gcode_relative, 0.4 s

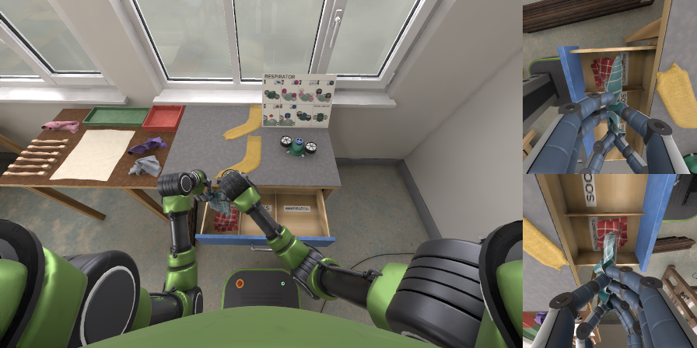R 450 154 894, 1 31 -95, -100 -6 -2, 0, tips 0 -8 144, 12 3 146, -12 3 147. L 449 225 890, 1 -11 -99, 99 -15 3, 0, tips 0 10 144, 12 -2 146, -12 -2 146. Base. Head 0 57. Camera 103 1 1601, 54 0 -84, 0 -100 0

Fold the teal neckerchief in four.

T1 G91 G1 X-9.6 Y0.6 Z35.8 A-0.6 B-0.7 C-2.3 S0.0
T2 G91 G1 X-8.9 Y0.7 Z36.0 A-0.7 B-0.8 C-1.4 S0.0
